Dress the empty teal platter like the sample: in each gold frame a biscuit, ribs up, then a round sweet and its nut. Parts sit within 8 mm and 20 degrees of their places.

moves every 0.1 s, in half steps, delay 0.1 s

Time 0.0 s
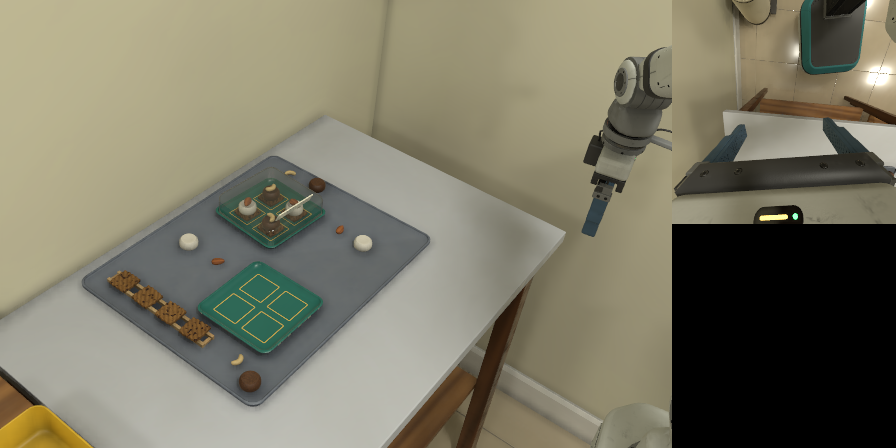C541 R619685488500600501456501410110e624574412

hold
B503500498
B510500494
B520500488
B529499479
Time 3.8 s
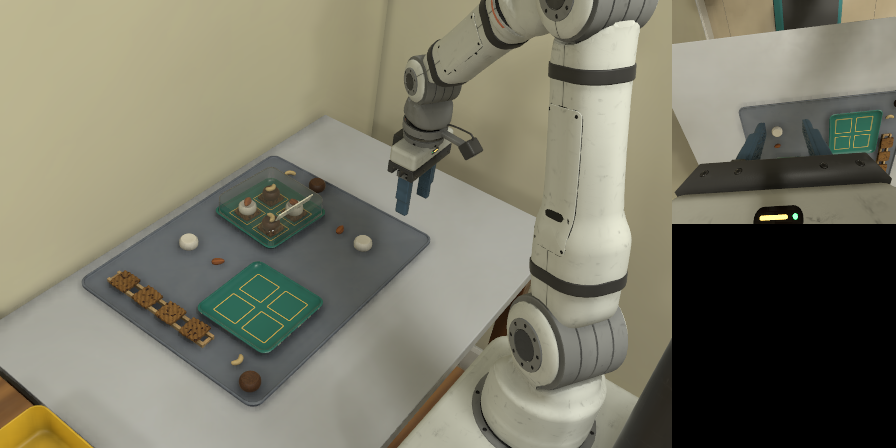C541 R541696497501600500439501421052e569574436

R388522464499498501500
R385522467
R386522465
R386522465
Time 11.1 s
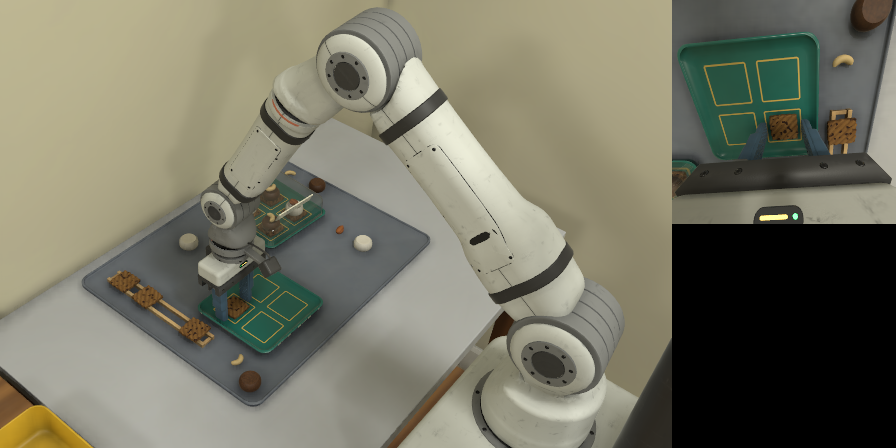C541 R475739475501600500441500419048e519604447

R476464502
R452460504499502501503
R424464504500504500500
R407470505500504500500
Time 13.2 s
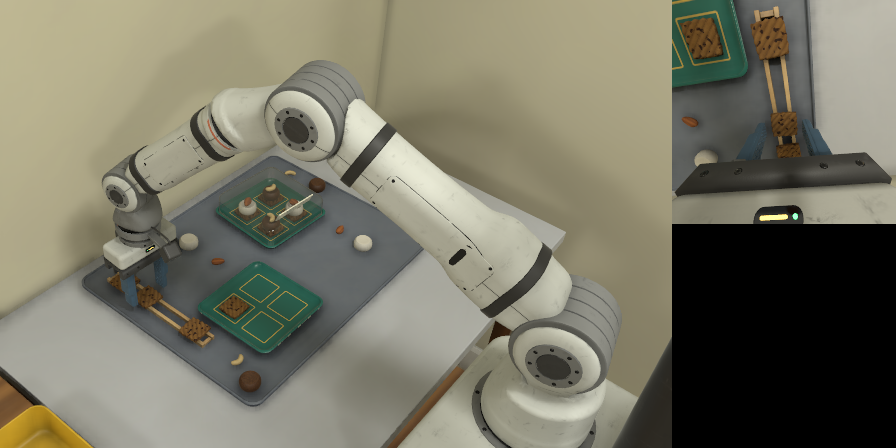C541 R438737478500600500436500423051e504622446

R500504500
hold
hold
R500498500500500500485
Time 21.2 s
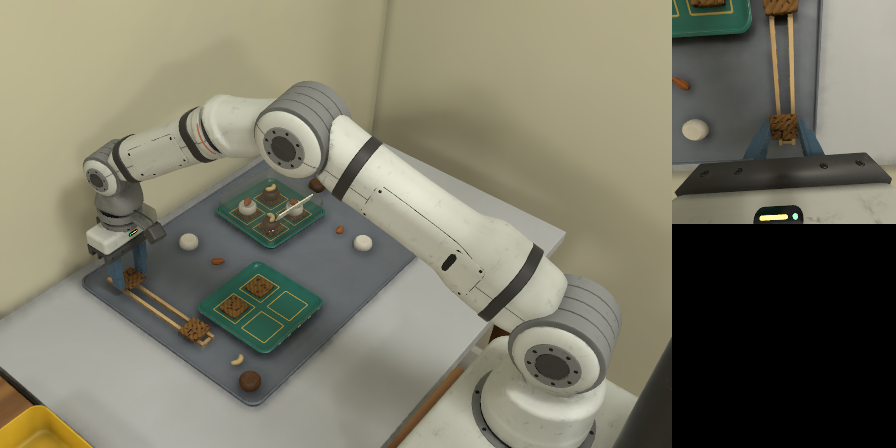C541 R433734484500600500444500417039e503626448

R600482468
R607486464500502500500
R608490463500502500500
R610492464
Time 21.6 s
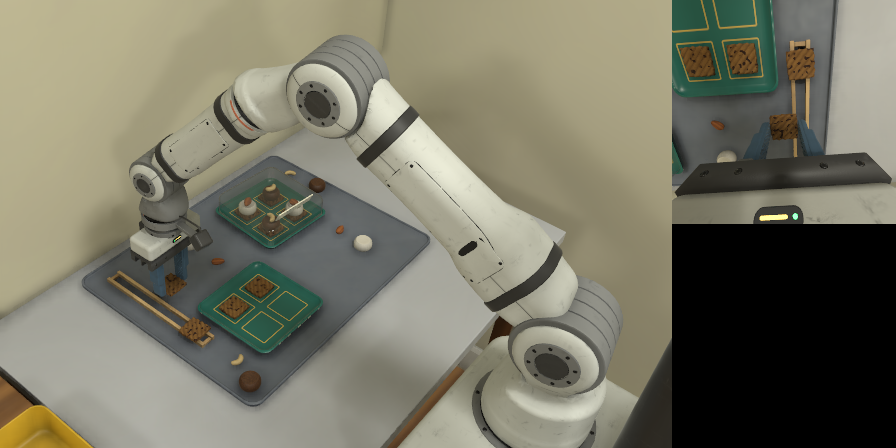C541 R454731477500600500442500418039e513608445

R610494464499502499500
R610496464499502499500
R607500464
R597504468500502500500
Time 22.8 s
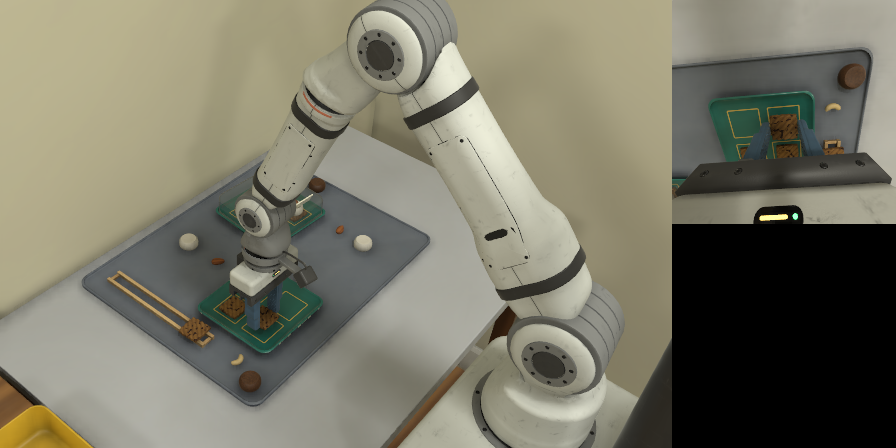C541 R489734466500600500441500419039e527594442

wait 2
R501510499
R500518497
R500524497
R499520499
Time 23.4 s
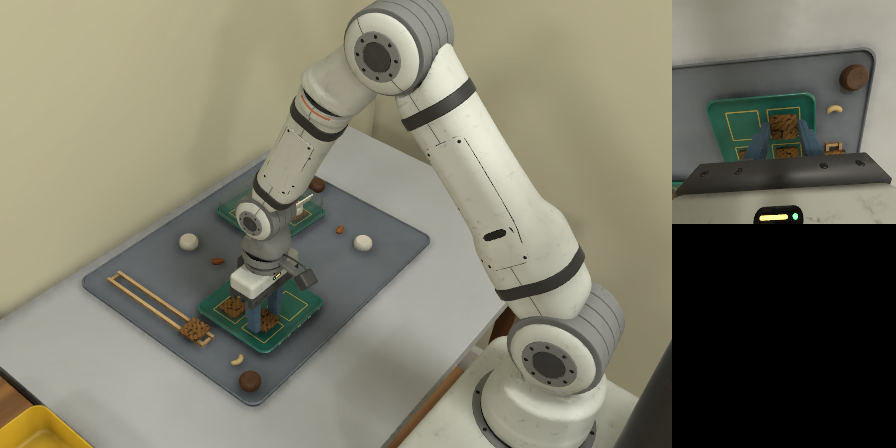C541 R489737466500600500441500419039e525596443

R500514500
R500508500500500500509
hold
hold
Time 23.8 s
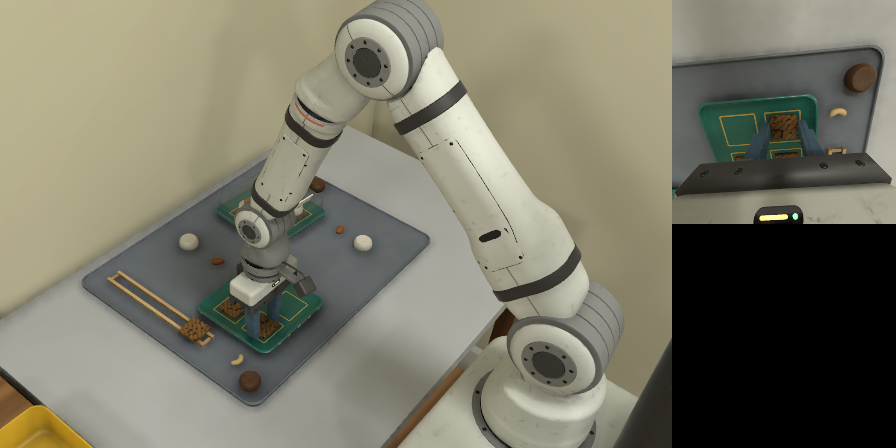C541 R489739466500600500441500419044e524597444

hold
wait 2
R499484501
R494472500500504500500
R487466499500514500500
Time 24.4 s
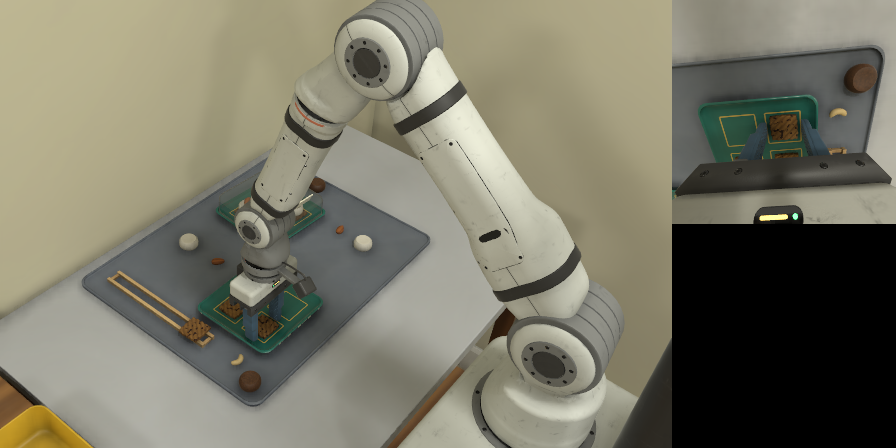C541 R488738466500600500441500419048e525596443

R482472496500524500503
R474478495500532500500
R474484495500538500500
R474488495500540500500
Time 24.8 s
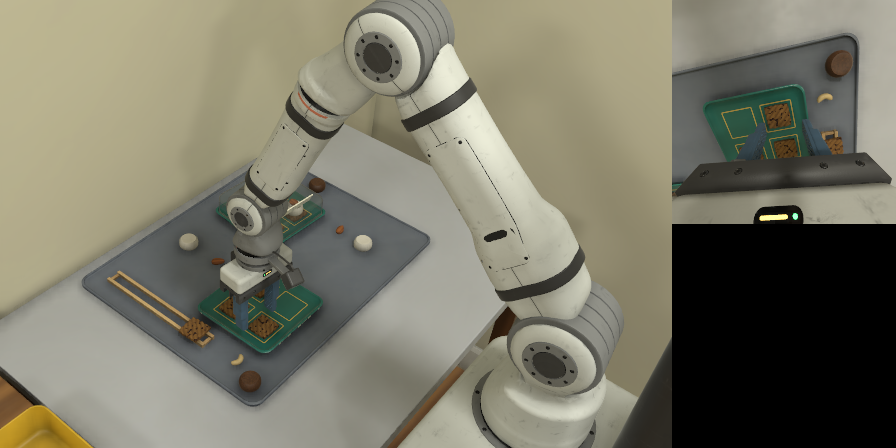C541 R484732465500600500427500431051e526594440

R476488496500540500500
R477490495499540499500
R477492495500540500500
R477494498500540500500
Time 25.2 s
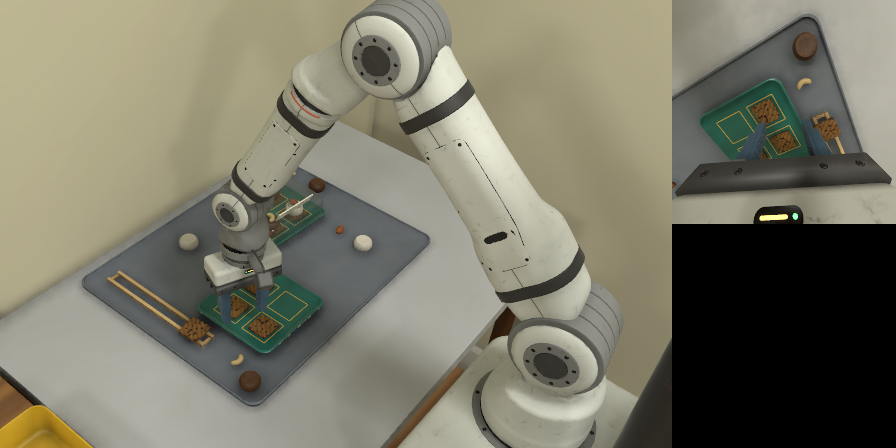C541 R479730464500600500411500455051e524594439

R479494496500540500500
R479494496500540500500
R479494496500538500500
R479494496500538500500
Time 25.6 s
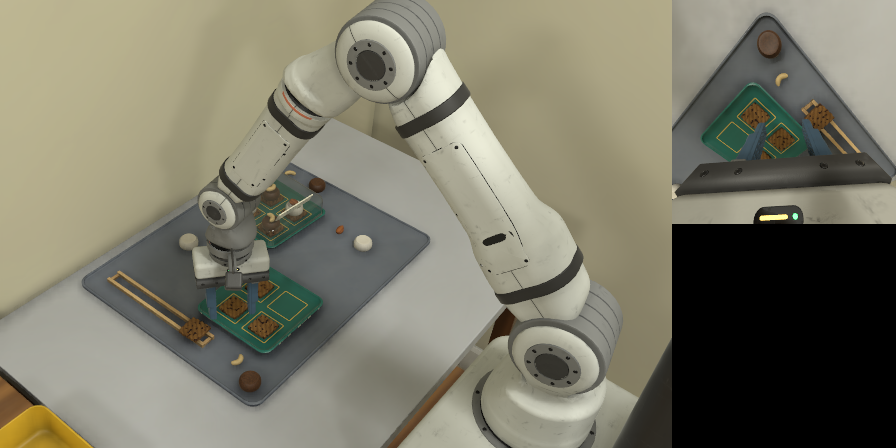C541 R475729463500600500402500481051e523595438

R479494496500540500500
R479494496500540500500
R477494498500540500500
R479496496500540500500
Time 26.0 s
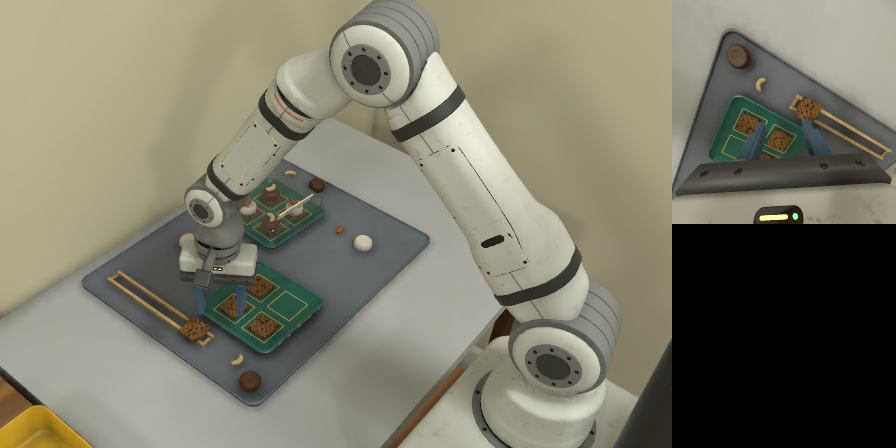C541 R470728463500600500400500509051e522596437

R477498495500540500500
R474498495500540500500
R474498495500538500500
R473500496500536500500
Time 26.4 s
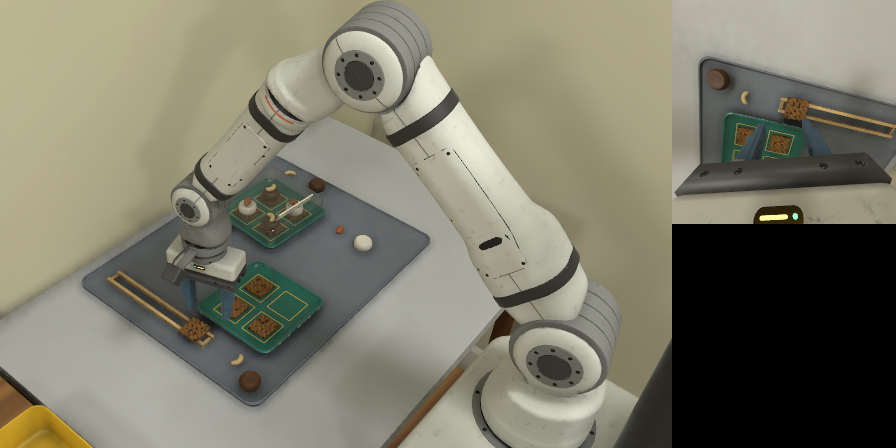C541 R466727462500600500407500537051e519598437

R476504496500532500500
R482510496500522500500
R489516497500512500500
R494512500
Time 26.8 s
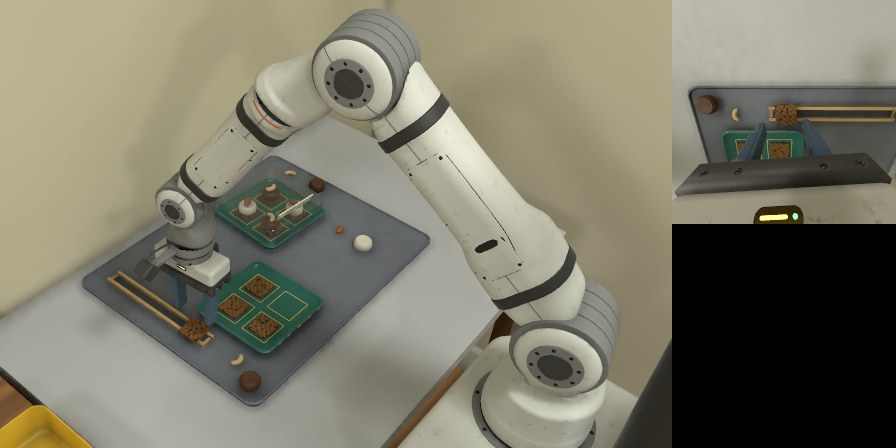C541 R461729461500600499416500554051e517600436

R497508500
R501504499
R501502499
hold
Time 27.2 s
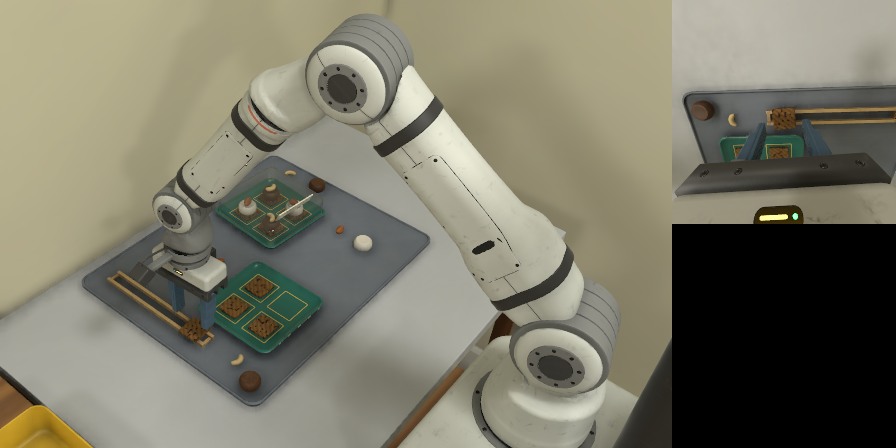C541 R461730461500600499416500555051e516601437

hold
R500516500
R500530500
R500538500
R500532500
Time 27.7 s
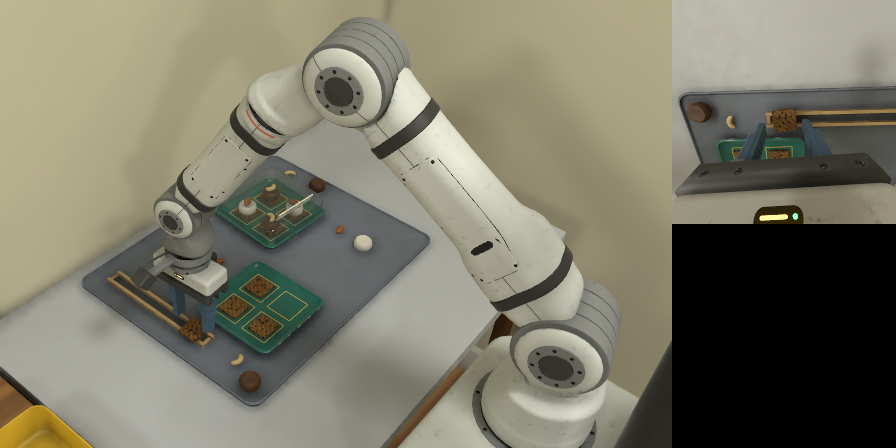C541 R461734461500600499416500555051e514604438

R501522499
R500512500
hold
hold
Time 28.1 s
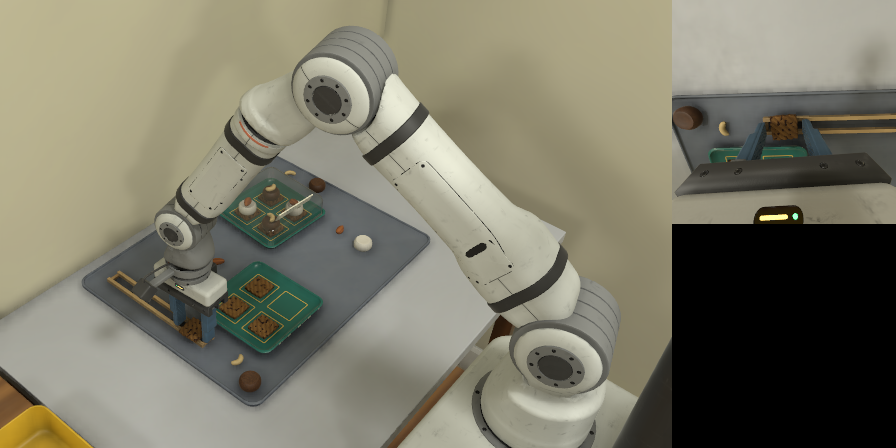C541 R461738461500600499416500554051e512606438

R500500500500500500485
hold
hold
hold
hold
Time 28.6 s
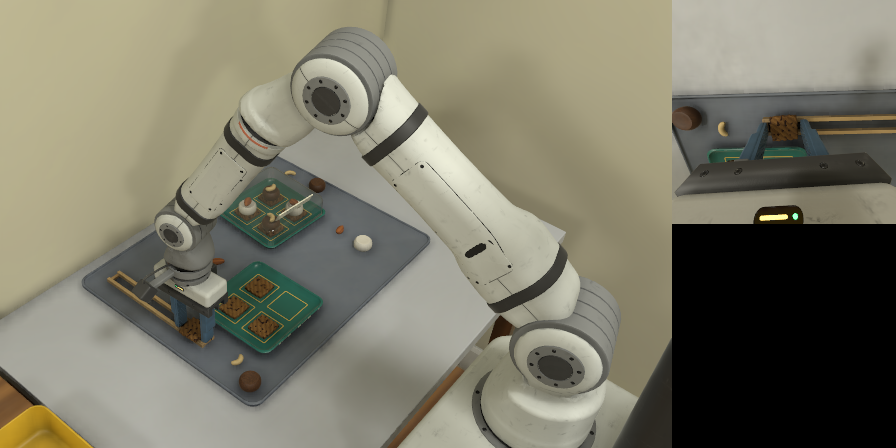C541 R461738461500600499416500555040e512606438

hold
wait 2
R504488501
R510476504
R531468514
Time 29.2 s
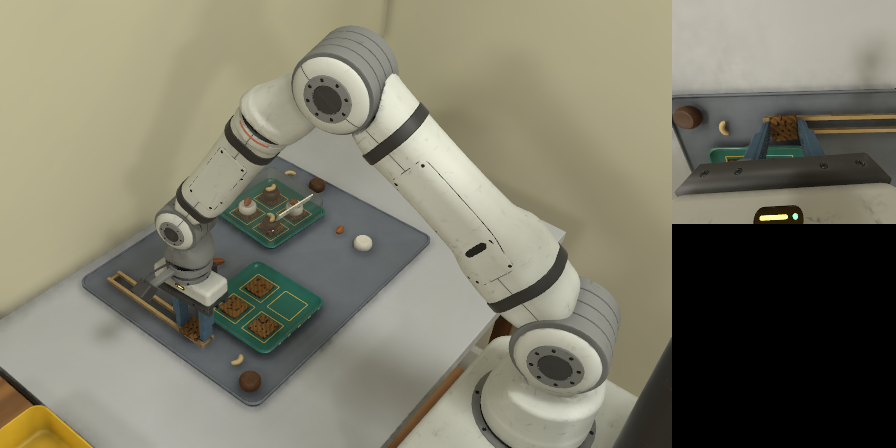C541 R461736461500600500416500554039e513604438

R554468524500502500500
R577474538500504500500
R594480546500506500500
R603488549501506499500
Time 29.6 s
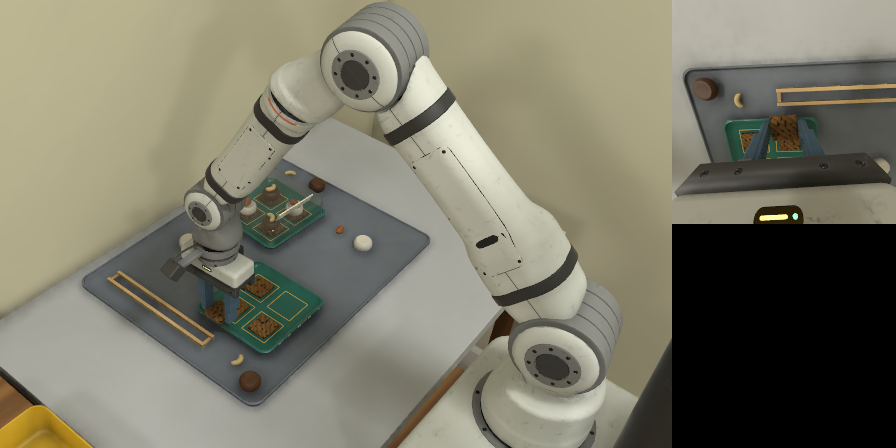C541 R476731468499600499417500556039e523597442

R603492549501506499500
R591500544
R577506538
R551516525500502500500
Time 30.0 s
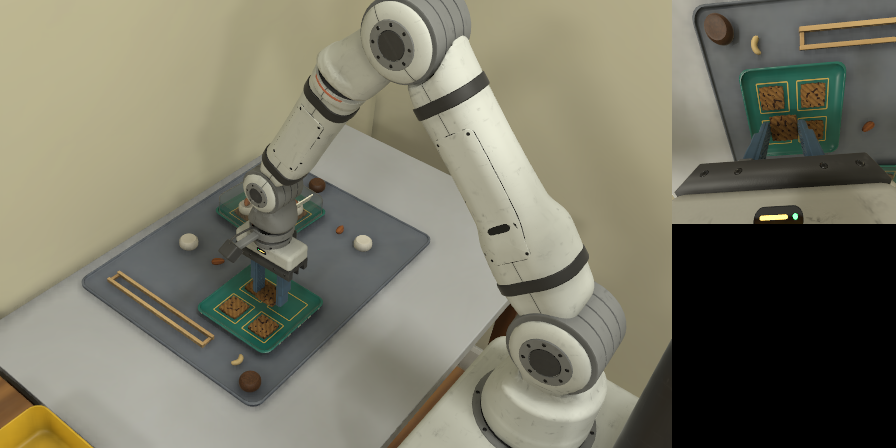C541 R494731477500600500419500559039e532593447

R529518514
R510516504
R501508501501500499500
R500504500
